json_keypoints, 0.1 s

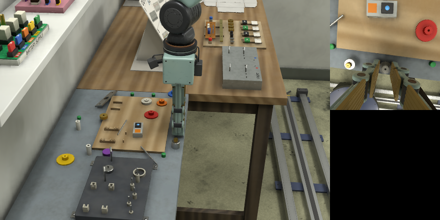R 618 -216 28, 0 0 -100, 0 -100 0, 25. Base. Camera 542 870 759, 9 -84 -53, -99 -10 0
{"arm": {"points": [617.7, -216.3, 148.0, 618.1, -193.4, 28.0, 618.0, -238.9, 28.0]}, "base": [0.0, 0.0, 0.000]}

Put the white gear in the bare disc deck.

{"arm": {"points": [618.1, -216.3, 148.1, 618.2, -205.7, 28.1, 618.2, -226.7, 28.1]}, "base": [0.0, -0.1, 0.000]}
